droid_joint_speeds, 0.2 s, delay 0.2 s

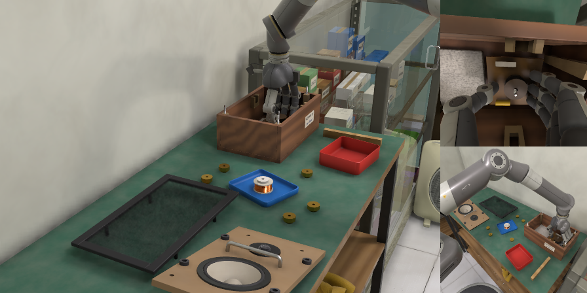R joints 14 68 -37 72 25 60 31, 602 -400 53, -2 -5 -100, -26 -96 5, 59, tips 0 -42 176, 30 40 178, 0 40 178, -30 40 178. Torso joints 842. Base. Camera 378 1218 683, 22 -88 -41, -97 -24 -1

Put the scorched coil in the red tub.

[0.00, 0.00, 0.00, 0.00, 0.00, 0.00, 0.00, 0.67, 0.000, 0.040, 0.000, 0.000, -0.042, 0.000, 0.000, -0.040, 0.000, 0.000, -0.040, 0.000, 0.000, 0.000, 0.000, 0.00]
